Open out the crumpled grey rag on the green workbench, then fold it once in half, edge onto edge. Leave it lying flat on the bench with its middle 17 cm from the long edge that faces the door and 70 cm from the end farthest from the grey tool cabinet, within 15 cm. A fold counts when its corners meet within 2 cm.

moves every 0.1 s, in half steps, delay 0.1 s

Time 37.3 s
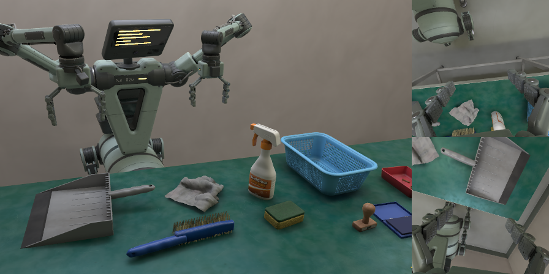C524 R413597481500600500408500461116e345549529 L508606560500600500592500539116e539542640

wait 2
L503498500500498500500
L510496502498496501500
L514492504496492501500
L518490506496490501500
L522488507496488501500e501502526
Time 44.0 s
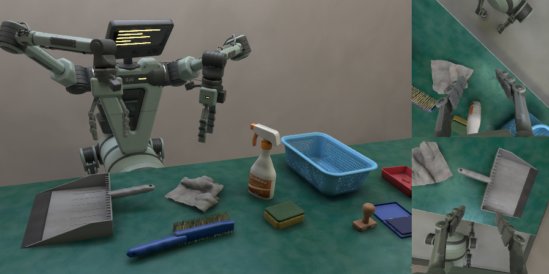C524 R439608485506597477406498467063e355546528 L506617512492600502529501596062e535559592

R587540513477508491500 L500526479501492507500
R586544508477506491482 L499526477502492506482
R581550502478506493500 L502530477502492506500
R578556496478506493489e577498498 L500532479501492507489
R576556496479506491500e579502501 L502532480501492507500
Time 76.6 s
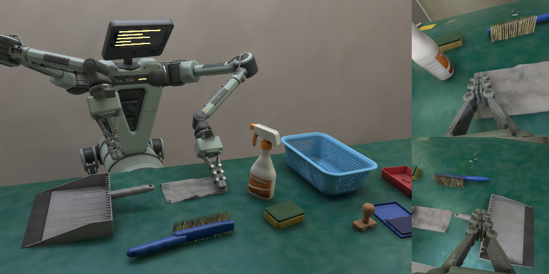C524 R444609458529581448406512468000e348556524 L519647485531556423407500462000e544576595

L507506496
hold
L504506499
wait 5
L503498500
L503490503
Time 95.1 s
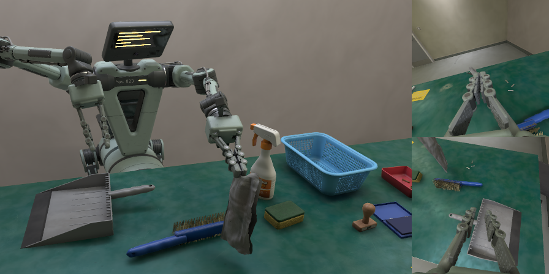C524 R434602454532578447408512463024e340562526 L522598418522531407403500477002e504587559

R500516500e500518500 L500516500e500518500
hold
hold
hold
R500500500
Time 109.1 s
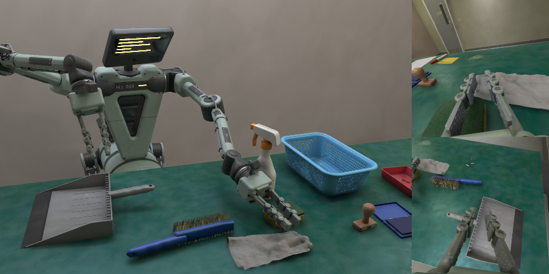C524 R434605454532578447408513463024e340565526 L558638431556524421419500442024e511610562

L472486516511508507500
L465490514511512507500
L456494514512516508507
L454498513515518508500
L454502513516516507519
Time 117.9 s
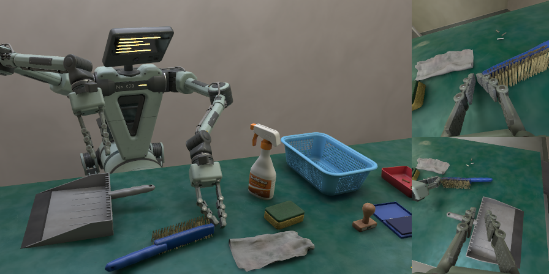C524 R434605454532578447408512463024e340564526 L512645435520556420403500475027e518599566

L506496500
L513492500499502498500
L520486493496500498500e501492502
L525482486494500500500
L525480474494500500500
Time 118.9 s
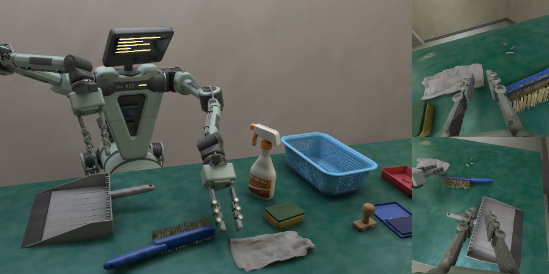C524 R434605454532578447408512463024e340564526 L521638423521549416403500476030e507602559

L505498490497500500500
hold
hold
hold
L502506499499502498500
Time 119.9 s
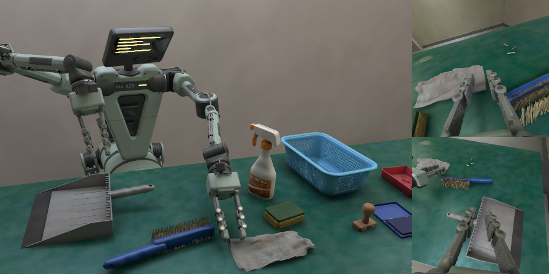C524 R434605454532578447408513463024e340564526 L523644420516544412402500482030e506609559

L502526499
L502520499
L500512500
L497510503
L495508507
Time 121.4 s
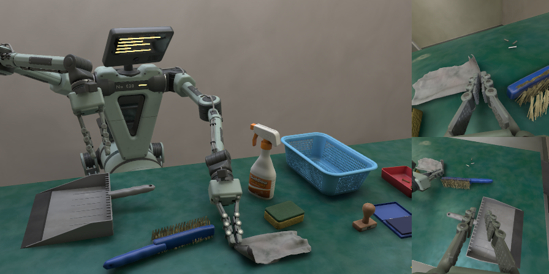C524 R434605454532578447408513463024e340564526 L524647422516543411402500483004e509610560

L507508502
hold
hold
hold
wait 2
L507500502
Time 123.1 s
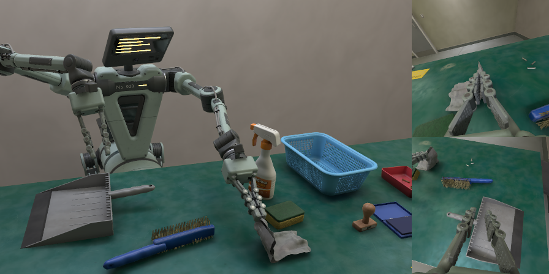C524 R434605454532578447408513463024e340565526 L539626422531535411406500467002e510601561

L547454502492486497500
L546456505493484498500
L543460508495484497500
L542466512496484498500
L536472514497486500500
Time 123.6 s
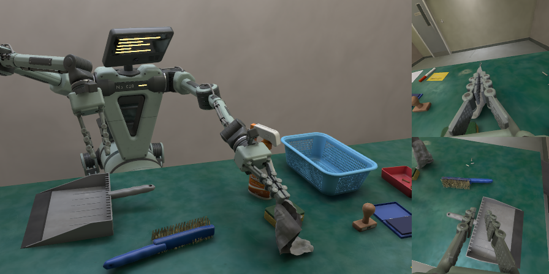C524 R434605454532578447408512463024e340565526 L552614424544529415411500454002e507598560

L525478510499488498500
L518486509499492498500
L508496503499496498500
L504500502
hold
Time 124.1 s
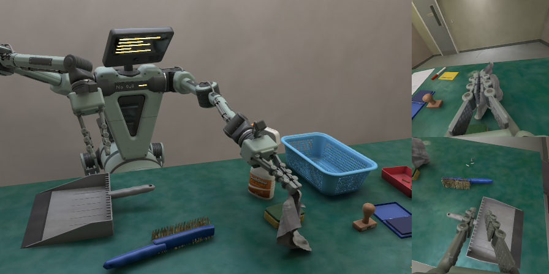C524 R434605454532578447408512463024e340565526 L556611426550527418414500448002e507597560

hold
hold
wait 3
L501494502
L503488503500498500500
L507480505500496500500
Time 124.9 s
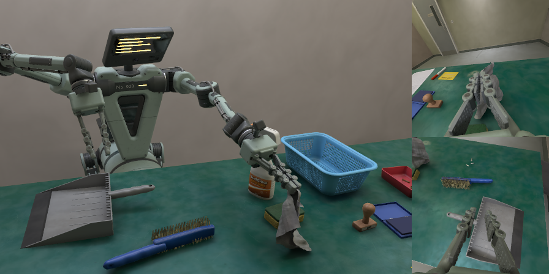C524 R434605454532578447408513463024e340565526 L556610426550527418415500448002e507597560

L509474508500496500500
L511470509500496500500
L511468509500496500500
L508470509500494500500
L509472508500494500500
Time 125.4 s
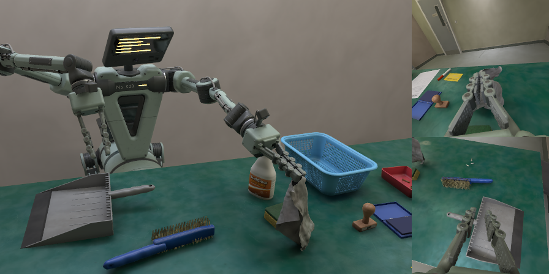C524 R434605454532578447408513463024e340565526 L558602429554527420417500444002e507592560

L508478506
L504486505500498500500
hold
hold
L500500500
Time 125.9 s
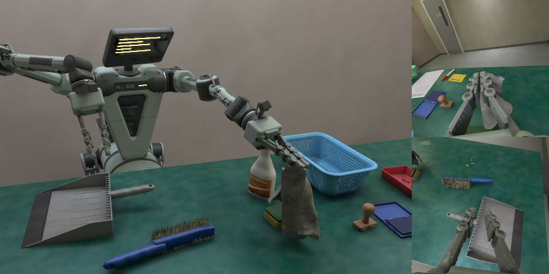C524 R434605454532578447408513463024e340565526 L559598430555528421418500443002e507591561

hold
hold
hold
hold
hold
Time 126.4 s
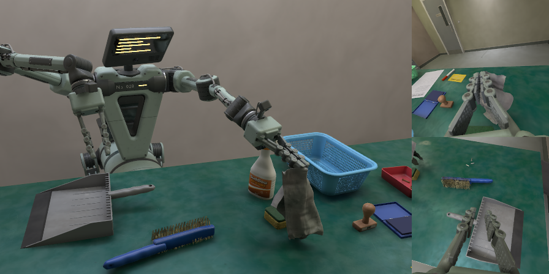C524 R434605454532578447408513463024e340565526 L559598430555528421418500443002e507591561

hold
hold
hold
hold
hold
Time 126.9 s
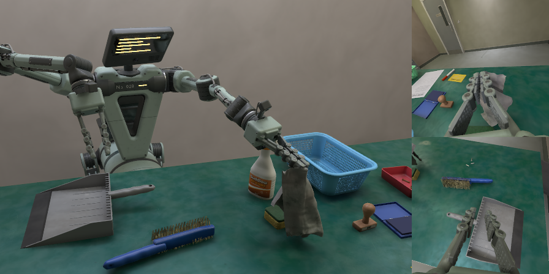C524 R434605454532578447408513463024e340565526 L560598430555528421418500443002e507591561

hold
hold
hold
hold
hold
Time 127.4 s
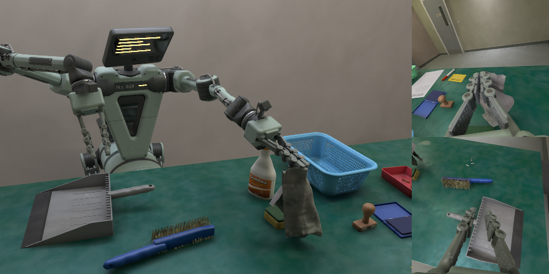C524 R434605454532578447408513463024e340565526 L560598430555528421418500443002e507591561

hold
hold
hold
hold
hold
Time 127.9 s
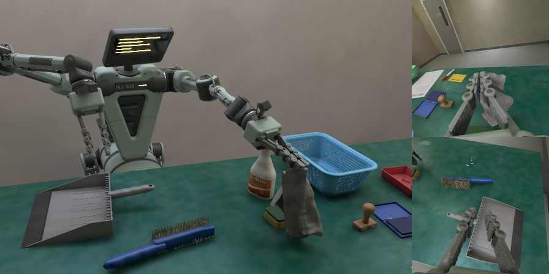C524 R434605454532578447408513463024e340565526 L560598430555528421418500443002e507591561

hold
R501498502506504498500 L493490501501502502500
R501494504513510494507 L484476503504504502500
R502488506523516491500 L474458509505508503500
R505484509532520488512 L464446513508510506500
R508484512535524486500 L457444518511512507500e517452520
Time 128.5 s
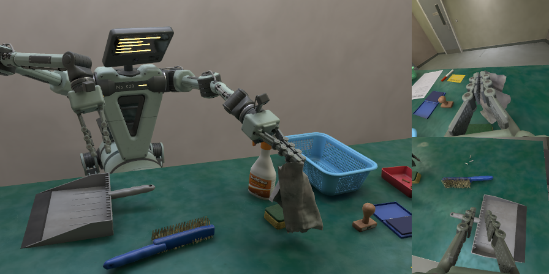C524 R435603455532583455406522474029e343564525 L555592431551531420416500446002e510585563

R507484515537526485500 L450448522511514507500e522452526
R510484518538526486500 L449462533510516505500e545458541
R514486520538526486500 L447478543510518505500e557464551
R515486524537526485500 L445490552512518505500e558472556
R514486525537526485500 L441494558512518505500e554478554
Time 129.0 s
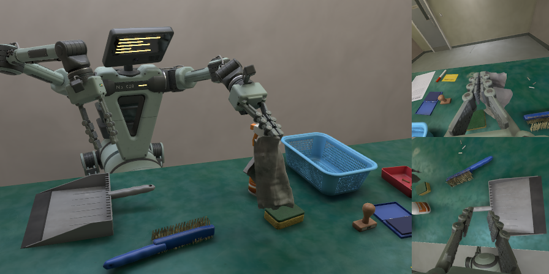C524 R437599460535591476407537505036e349563523 L543581438539540417410500457002e519575572

R516486525537526485500 L441496561510520505500e551482554
R518490527538526486500 L447498561510520505500
R519490528538526486500 L451502563511518504500
R522490532538526483500 L454502566510518502500
R523492536538526483500 L460504571507518502500
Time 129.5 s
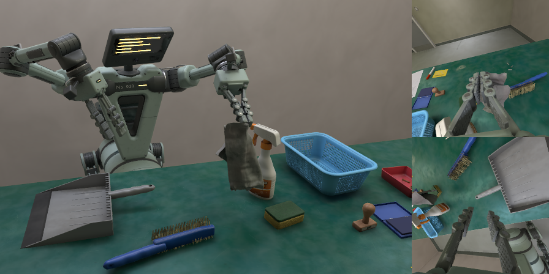C524 R443595468546589501421540546036e353565521 L526580457522550416403501475002e535570590

R523494536537526485500 L466506571507516502500
R524494537537526485500e484506500 L467506573507516502500e534498555
R524494537540526485500 L467508573507516502500e532500557
R525492539538526483500 L467508573504516502500e530504553
R524494537537526485500 L467508573506516500500
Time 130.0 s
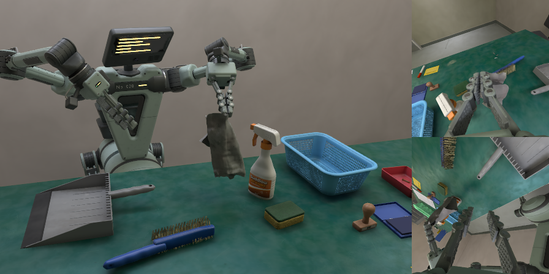C524 R449593479561577518442528577036e348568521 L516581477508554416400500490002e545571605

R523494536537524485500 L467506570507516502500
R521494534535524486500 L469506566507514502500
R519496531531522487500 L473506557506512500500
R515496527527518488500 L478504548504510502500
R511498517519512492500 L486502533504508502500
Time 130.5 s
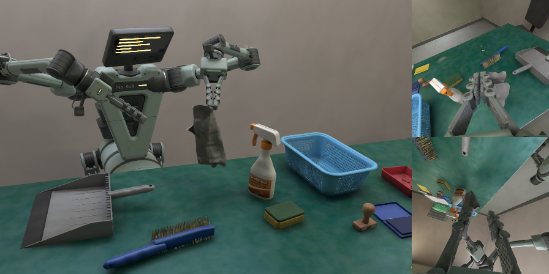C524 R455592488576560525464506593036e341573522 L507583496497558418400500503002e550573617

R508500509512506495500 L491504518503506500500
R504500505506502498500 L495502507
L498500501
L500500500
hold
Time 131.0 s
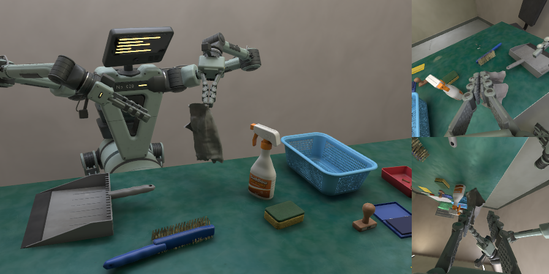C524 R457592490579556526469499595036e340574522 L506583499494559419400500507002e551574618

hold
hold
hold
hold
hold
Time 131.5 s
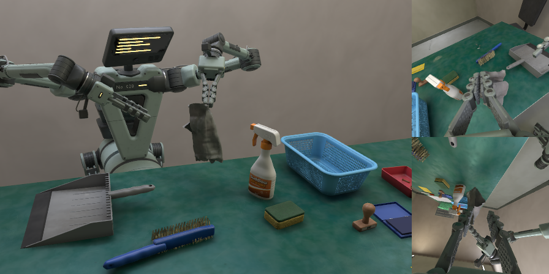C524 R457592490579556526469500595036e340574522 L506583499494559419400500507002e551574618

hold
hold
hold
hold
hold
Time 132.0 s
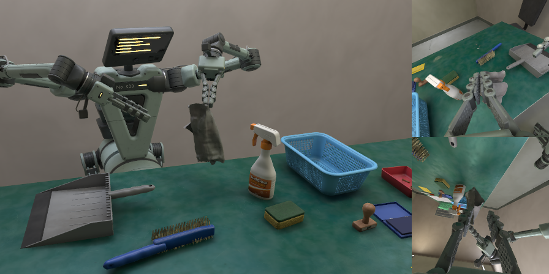C524 R457592490579556526469500595036e340574522 L506583499494559419400500507002e551574618

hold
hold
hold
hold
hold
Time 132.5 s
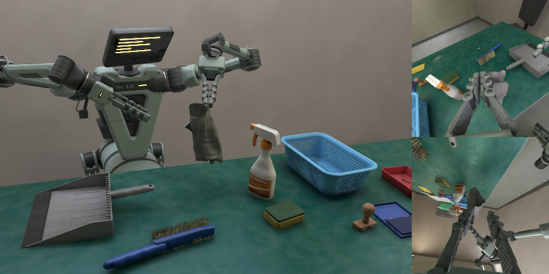C524 R457592490579556526469500595036e340574522 L506583499494559419400500507002e551574618

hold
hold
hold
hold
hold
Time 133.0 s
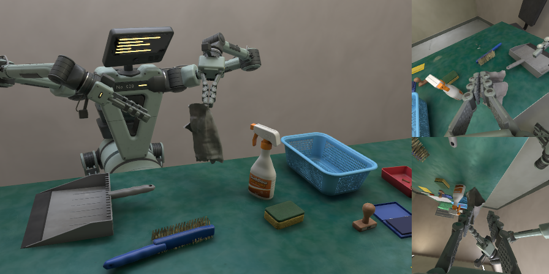C524 R457592490579556526469500595036e340574522 L506583499494559419400500507002e551574618

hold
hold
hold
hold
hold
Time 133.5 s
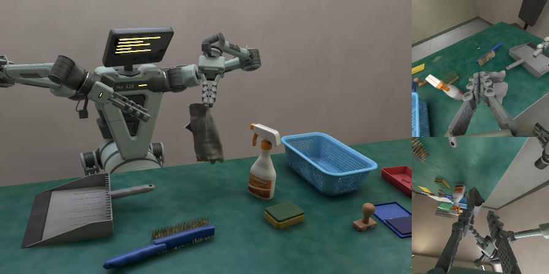C524 R457592490579556526469500595036e340574522 L506583499494559419400500507002e551574618

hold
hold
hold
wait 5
R512502498504496499500
R527504495509490498500
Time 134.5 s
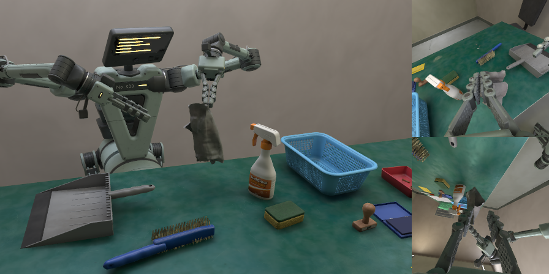C524 R457592490579555527468499595036e341574521 L506583499494559419400500507002e551574618

R548508488513480497500
R564510485517472496500
R570514490520470496500
R567514498520472496500
R555516509516478497500
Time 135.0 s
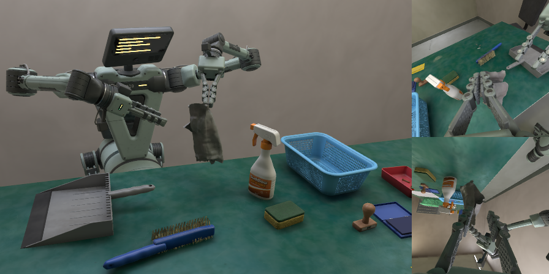C524 R470594487572548549450488586036e364579514 L506583499494559419400500507002e551574618

R541518517510484497500e570518496
R527514516507490496500
R518508511504494499500
R508504506
hold
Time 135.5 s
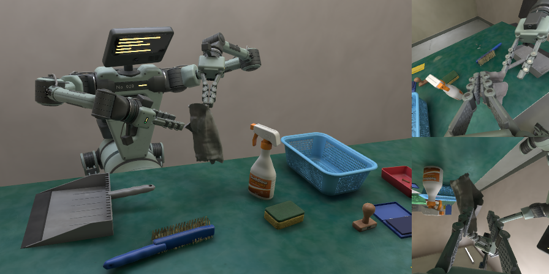C524 R481598491564541565437481575036e383585512 L506583499494559419400500507002e551574618

R499500498500500500500
R499500498
hold
R500500500
R504502505
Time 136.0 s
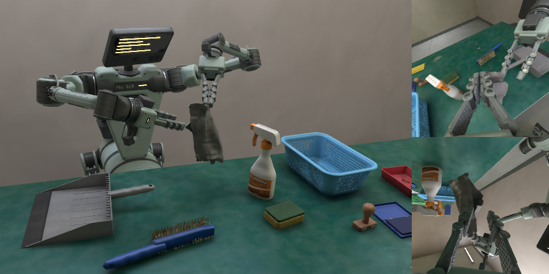C524 R481598491564541565437481575036e383585512 L506583499494559419400500507002e551574618

R509506508
R516510515
R522514520
R524516522
R522516523
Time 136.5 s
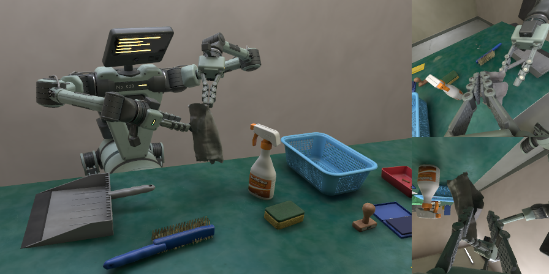C524 R485601496564541565437481575036e383586512 L506583499494559419400500507002e551574618

R517512517
R511506509
R505504506
hold
hold
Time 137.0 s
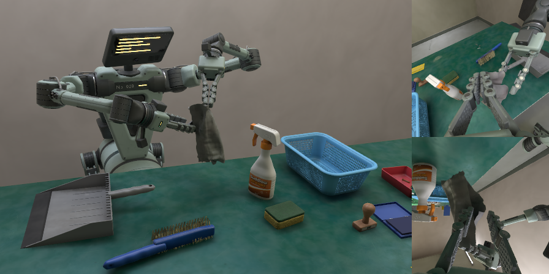C524 R488603499564541565437481575036e383586512 L506583499494559419400500507002e551574618

R499500498500500500464
hold
hold
hold
hold
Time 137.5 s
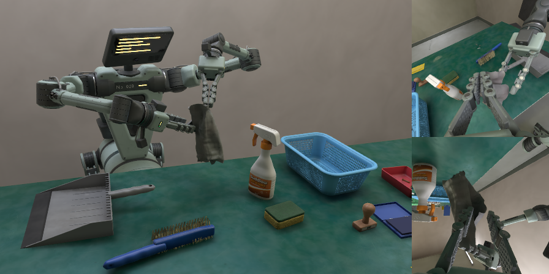C524 R488603498564541565437481575031e383586512 L506583499494559419400500507002e551574618

hold
hold
hold
hold
hold
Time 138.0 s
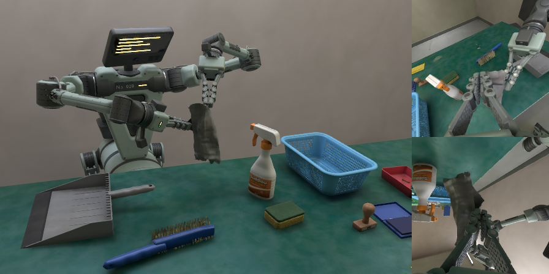C524 R488603498564541565437481575001e383586512 L506583499494559419400500507002e551574618

hold
hold
hold
hold
hold
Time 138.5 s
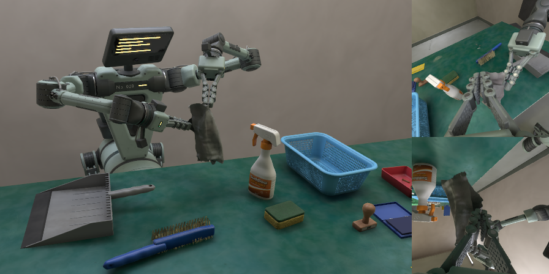C524 R488603498564541565437481575001e383586512 L506583499494559419400500507002e551574618

hold
hold
R500496500495496497500 L501502502e500494506
R498490501486492496500 L502504506500498500500
R495482504478488495500 L503504510
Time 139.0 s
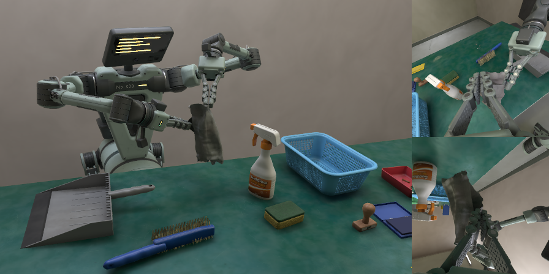C524 R488602499563543565434485574001e384585512 L506584500495559419400500506002e551573619

R494476505468482493500 L506506513503496500500
R497474503464478491500 L507508515503494500500
R501476502461478491500 L509510516502494499500
R508480494461478491500e534464518 L510510518502492499500
R514482488461476491500 L508510519500490500500
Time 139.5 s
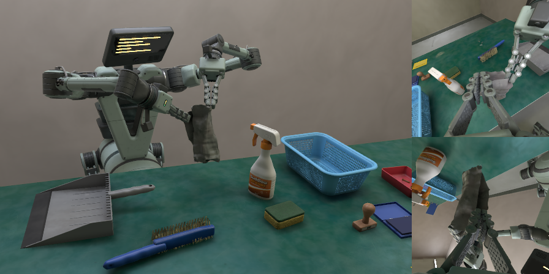C524 R487596499556558560422512562001e387579514 L508586503499560420400500502002e551574621

R517486486461476491500 L508510519500490500500
R520490483460478490500 L508508519501488502500
R524490485460478490500 L507506520501486502500
R529490488461478491500 L507506520500486500500
R536494490461478491500 L507508518502486499500
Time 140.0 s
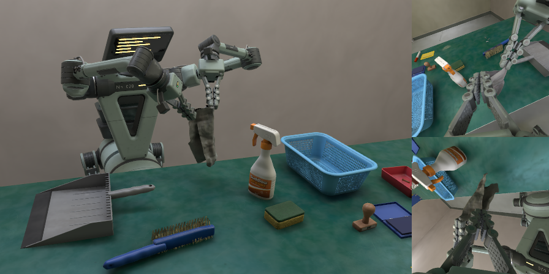C524 R494592495549575545413539530001e403571522 L510588510509560420401499489002e552574625

R540496492460478490500 L507508518502484499500
R543496495460478490500 L504506517500484500500
R544496496460478490500 L506504516500484500500
R547496500460478490500 L506506516500482500500
R546498505461478491500 L505504515500482500500
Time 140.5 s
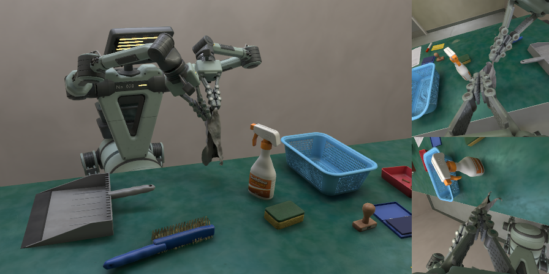C524 R506591493549583525415552493001e412568528 L512590514521560423404500473002e552572625

R547500512461478491500 L503504513500484500500
R546500514464480491500 L503504510500486500500e492486494
R533498511472484492500 L502502509502488499500e492484497
R522498507482490494500 L502500506500492500500
R510498502490496498500 L501502502500496500500
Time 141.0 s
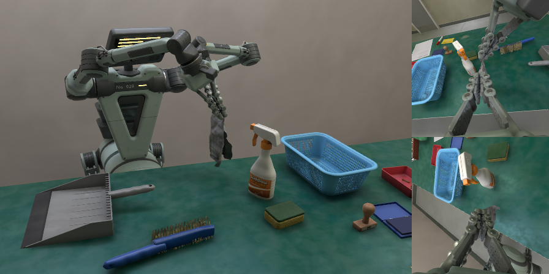C524 R516591496552585509422551465001e413565530 L513591517531560426408500462002e550570624

hold
R500500500
hold
hold
hold
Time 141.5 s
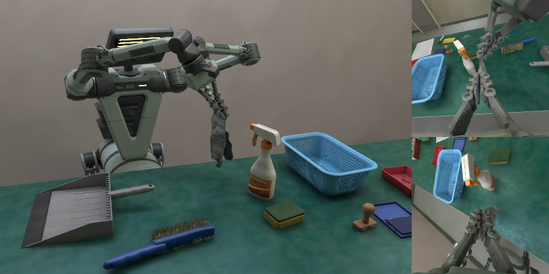C524 R517591496552585507422551463001e413564531 L513591517531560426408500461002e550569624

hold
hold
hold
hold
R486502496500498500500e485492495 L486500496
R470504489500498503500 L468504490
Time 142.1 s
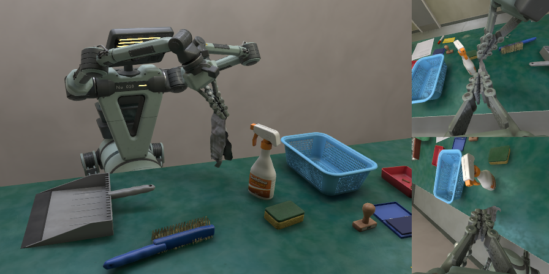C524 R515591496552585508422551463001e412564530 L512591517531560426408500461002e550569623

R446506480500500503500 L445506481497500500500
R431510475500500506500 L428510474
R417510471501500507500 L416512469499500498500
R413510469499500508500 L412512467497500500500e451466427
R412508467499498508500 L409510467497500500500e443466427
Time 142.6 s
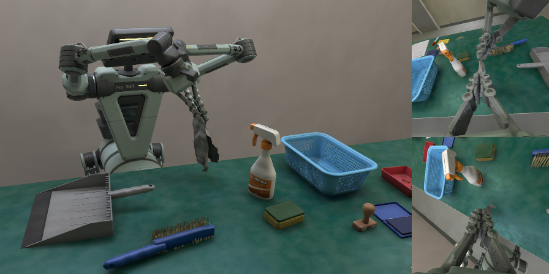C524 R499594490548587507420547463001e399562525 L495593510532559426408500461002e543564611

R413508466501498507500 L411508466496500498500e439472428
R414510463500500506500 L412508465e435478429
R414508463500500506500 L412508465e433482434
R416506466500500506500 L415508465497502500500
R422508467501500507500e455500496 L419510467
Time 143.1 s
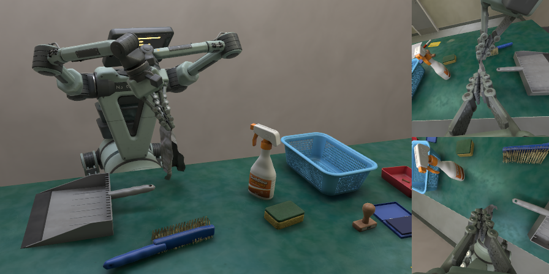C524 R472596479543590507417542463001e377562520 L467596500533556424408500461002e522556587

R433510470e465500499 L431510472
R446512477498498504500 L446510477497500500500
R464516486498500504500 L463516484
R481518490501500504500 L478520490
R496524498501500504500 L496524498
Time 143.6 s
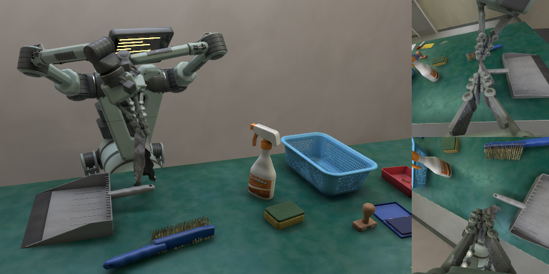C524 R459600474540592507416539462001e369564520 L454600494533555424408500460002e510556578

R508526503498500504500 L508526503499502498500
R523524509498500504500 L523524509
R536522514 L534522516
R545522519500500503500 L542522519498500501500
R549520521500500503500 L547522521
